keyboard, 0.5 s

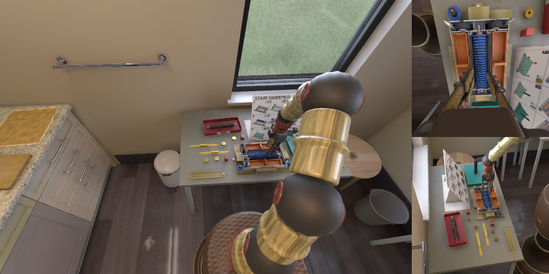R 367 837 548, 0 100 0, -6 0 100, 35. Base. Camera 951, 0 80 60, 100 0 0

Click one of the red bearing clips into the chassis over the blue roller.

> a94 r10 s20 x2
